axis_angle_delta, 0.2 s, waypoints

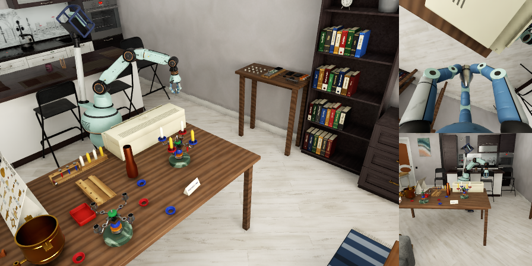R 305 -525 272, 0 -1 -100, 14 99 -1, 19, tips 0 -16 146, 15 10 146, -16 9 146. Base. Camera -1388 -2046 1230, 68 52 -52, 58 -81 -6

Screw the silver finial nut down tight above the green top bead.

position: 0.1 0.0 0.0; rotation: -0.32 -0.33 -0.89 0.4; gripper: 0.5; thumb: 0.0 1.1 -0.5; index: -1.8 -0.8 -1.1; middle: 1.8 -0.8 -0.9
base: 2.9 0.1 -2.3
